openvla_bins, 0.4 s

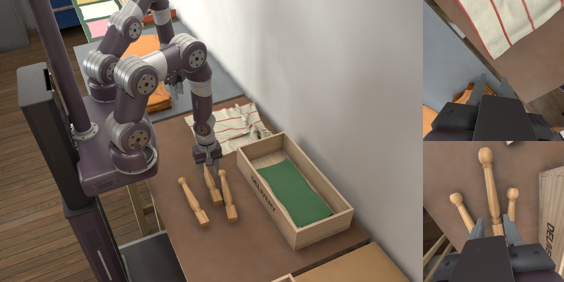R -9 110 1438, 6 75 66, 95 -24 19, 43. L -149 -207 1747, 9 75 66, -46 62 -64, 34. Base. Camera 1923, -6 -75 -66

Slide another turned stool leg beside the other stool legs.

132 148 155 128 132 130 116 128 128 128 128 128 128 93 128 128 128
